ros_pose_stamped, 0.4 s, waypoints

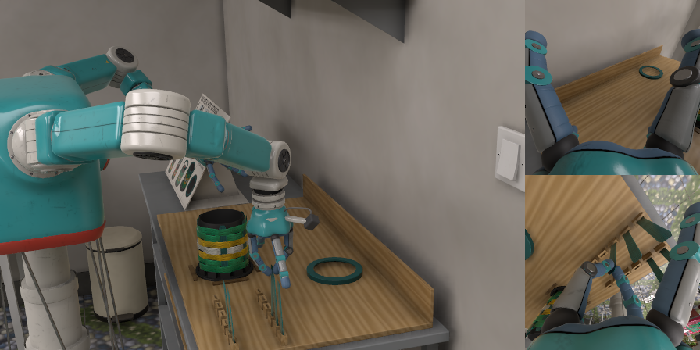R 397 -404 948, 1 0 -100, -100 9 -1, 0, tips 0 -6 124, 96 0 108, 0 6 124, -96 0 109. L 511 141 1012, 70 -70 -14, -43 -57 70, 126, tips 0 94 109, 92 0 111, 0 -94 110, -95 0 109. Base. Camera -1 -1533 1492, 31 91 -29, 94 -34 -4
right_pose: {position: {x: 0.3967, y: -0.4035, z: 0.9478}, orientation: {x: -0.673, y: 0.740, z: -0.002, w: 0.004}}
right_gripper: {position: 0.0000}
right_thumb: {thumb_x: 0.0000, thumb_y: -0.0064, thumb_z: 0.1239}
right_index: {index_x: 0.0965, index_y: 0.0000, index_z: 0.1081}
right_middle: {middle_x: 0.0000, middle_y: 0.0061, middle_z: 0.1238}
right_ring: {ring_x: -0.0962, ring_y: 0.0000, ring_z: 0.1086}
left_pose: {position: {x: 0.5105, y: 0.1411, z: 1.0119}, orientation: {x: 0.756, y: -0.004, z: 0.463, w: 0.463}}
left_gripper: {position: 0.1261}
left_thumb: {thumb_x: 0.0000, thumb_y: 0.0938, thumb_z: 0.1087}
left_index: {index_x: 0.0921, index_y: 0.0000, index_z: 0.1105}
left_middle: {middle_x: 0.0000, middle_y: -0.0937, middle_z: 0.1095}
left_ring: {ring_x: -0.0946, ring_y: 0.0000, ring_z: 0.1090}
base: {forward: 0.0000, left: 0.0000, turn_left: 0.000}

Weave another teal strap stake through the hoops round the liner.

right_pose: {position: {x: 0.3967, y: -0.4035, z: 0.9728}, orientation: {x: -0.672, y: 0.741, z: -0.003, w: 0.004}}
right_thumb: {thumb_x: 0.0000, thumb_y: 0.0007, thumb_z: 0.1204}
right_index: {index_x: 0.0899, index_y: 0.0000, index_z: 0.1137}
right_middle: {middle_x: 0.0000, middle_y: -0.0029, middle_z: 0.1178}
right_ring: {ring_x: -0.0901, ring_y: 0.0000, ring_z: 0.1137}
left_pose: {position: {x: 0.5102, y: 0.1414, z: 1.0116}, orientation: {x: 0.759, y: -0.004, z: 0.461, w: 0.460}}
left_thumb: {thumb_x: 0.0000, thumb_y: 0.0933, thumb_z: 0.1088}
left_index: {index_x: 0.0938, index_y: 0.0000, index_z: 0.1092}
left_middle: {middle_x: 0.0000, middle_y: -0.0940, middle_z: 0.1092}
left_ring: {ring_x: -0.0940, ring_y: 0.0000, ring_z: 0.1090}
base: {forward: 0.0003, left: 0.0000, turn_left: -0.001}
